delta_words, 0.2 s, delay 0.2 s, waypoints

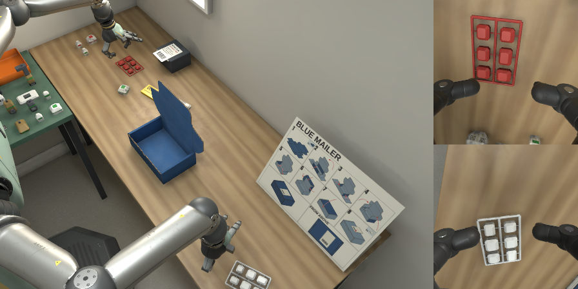R 1 1088 415, 6 99 12, 45 -14 88, 47, tips 0 -33 129, 23 102 129, 0 32 130, -23 103 129. L -425 1085 1323, 11 99 9, -73 14 -67, 47, tips 0 33 129, 23 -102 130, 0 -31 131, -23 -103 129. Base. Camera 1200, 0 80 60, 100 0 0

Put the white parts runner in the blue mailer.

R right 23 down 22 near 28 ccw 1 open 1t500500500i500500500m500500500r500500501 L right 1 down 33 near 1 tipaway 0 close 1t500500500i500499499m500500500r500500500 B500500500
